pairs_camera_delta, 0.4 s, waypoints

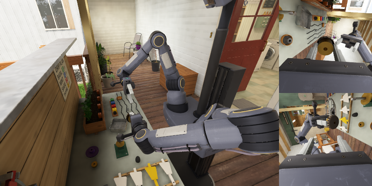R -46 26 749, 30 71 -63, -7 68 73, 70. L -38 136 682, -28 -18 94, -11 -97 -22, 45. Base. Camera 690, -3 -87 -50

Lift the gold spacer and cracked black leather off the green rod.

R: position x=+9 y=+57 z=-23 rotation rx=-14.3 ry=+2.9 rz=-3.6 | L: position x=+18 y=-13 z=-7 rotation rx=+14.7 ry=-2.7 rz=+3.7 grip=-10 | base forward=+1 left=+0 turn_left=+0.0
